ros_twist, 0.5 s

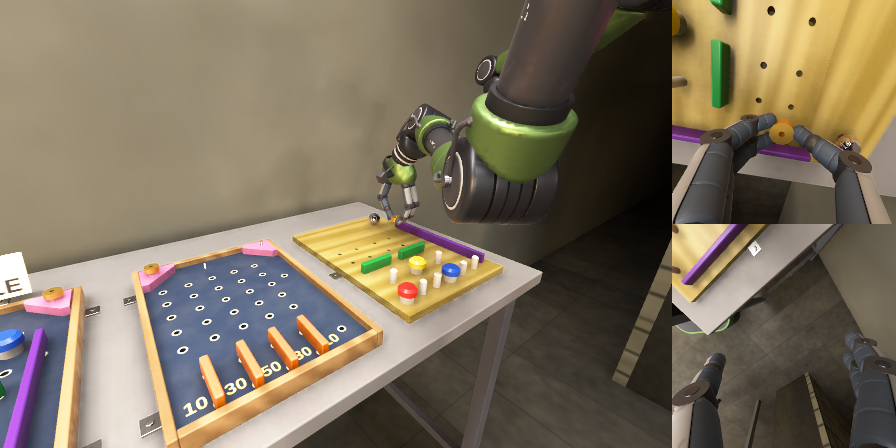R 686 -52 185, 0 0 -100, 100 0 0, 126, tips 0 -75 146, 12 74 147, -12 74 147. L 621 218 65, 1 -1 -100, 77 63 0, 17, tips 0 17 145, 12 -17 147, -12 -17 146. Base. Camera -129 412 336, 93 -5 -36, -5 -100 0

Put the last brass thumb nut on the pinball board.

right_twist: {linear: {x: 0.000, y: 0.001, z: 0.000}, angular: {x: 0.00, y: 0.00, z: 0.00}}
right_gripper: {position: 0.126}
right_thumb: {thumb_x: 0.000, thumb_y: 0.000, thumb_z: 0.000}
right_index: {index_x: 0.000, index_y: 0.000, index_z: 0.000}
right_middle: {middle_x: 0.000, middle_y: 0.000, middle_z: 0.000}
left_twist: {linear: {x: -0.037, y: 0.206, z: 0.003}, angular: {x: -0.01, y: 0.01, z: 0.71}}
left_gripper: {position: 0.002}
left_thumb: {thumb_x: 0.000, thumb_y: 0.000, thumb_z: 0.000}
left_index: {index_x: 0.000, index_y: 0.000, index_z: 0.000}
left_middle: {middle_x: 0.000, middle_y: 0.000, middle_z: 0.000}
cmd_vel: {linear: {x: 0.000, y: 0.000}, angular: {z: 0.000}}
